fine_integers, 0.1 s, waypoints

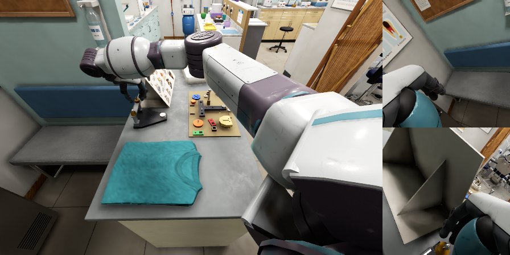R 849 -343 115, 0 0 -100, -22 -98 0, 33, tips 21 31 153, 34 85 155, 9 85 154. L 721 175 467, 1 0 -100, -100 0 -1, 119, tips 22 14 152, 30 -130 154, 6 -130 154. Base. Head -47 45. Camera 169 -59 570, 48 -51 -71, -73 -68 0
84902,-34311,11504,31187,-3406,4,3326,2147,3141,15314,3392,8519,15461,905,8495,15419,72075,17450,46686,-22183,22197,-63,11900,2153,1363,15191,2991,-12959,15360,581,-13011,15448,0,0,0,-8175,7937

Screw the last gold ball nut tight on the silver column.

84898,-34313,11620,31230,-2996,-11,3353,2140,3160,15285,3386,8511,15463,906,8547,15432,72112,17449,46645,-22220,22218,0,11900,2153,1363,15191,2991,-12959,15360,581,-13011,15448,46,32,-3,-8092,7873
